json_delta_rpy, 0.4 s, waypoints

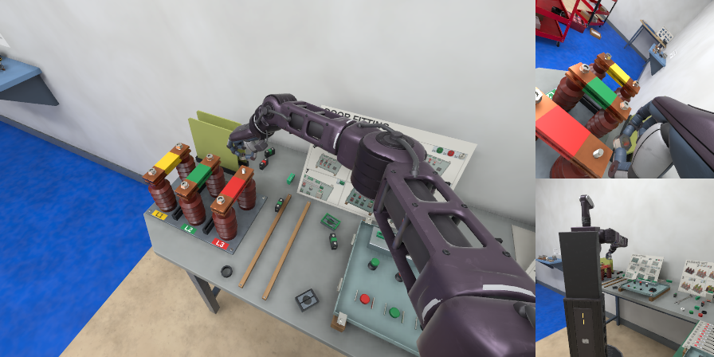R 646 -23 218, 1 1 -100, 57 82 1, 8, tips 14 24 91, 15 52 92, 5 38 53, -9 36 47, -18 35 42. Base. Head -9 49. Camera 129 -13 717, 65 -10 -75, -15 -99 0

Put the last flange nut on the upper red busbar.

{"arm": {"position": {"x": 0.5, "y": 2.0, "z": -39.3}, "rotation": {"roll": 1.9, "pitch": -1.3, "yaw": -0.1}, "grip": 0.00, "thumb": {"thumb_x": 0.0, "thumb_y": 6.0, "thumb_z": -2.0}, "index": {"index_x": 2.0, "index_y": -8.0, "index_z": -5.0}, "middle": {"middle_x": 0.0, "middle_y": -0.5, "middle_z": 0.3}, "ring": {"ring_x": -0.1, "ring_y": 0.2, "ring_z": 0.0}, "little": {"little_x": 0.5, "little_y": -0.4, "little_z": 0.3}}, "base": {"forward": -0.1, "left": 0.1, "turn_left": 0.0}}
